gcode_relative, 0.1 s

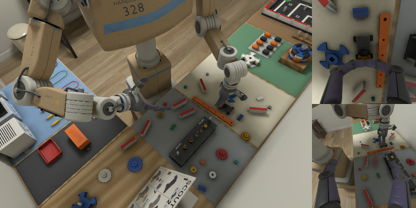R 305 -117 239, -15 82 -55, 98 8 -16, 126, tips 0 -74 146, 0 74 147. L 393 184 28, 0 0 -100, 26 -96 0, 0, tips 0 10 128, 0 -3 128. Base. Camera 698 -287 865, -48 20 -85, 50 86 -8

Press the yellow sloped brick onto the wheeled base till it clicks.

T1 G91 G1 X-0.4 Y-0.2 Z0.1
T2 G91 G1 X-0.3 Y-0.2 Z0.2
T2 M100 (thumb) 0.0 -1.2 -0.7
T2 M100 (index) 0.0 1.1 -0.8
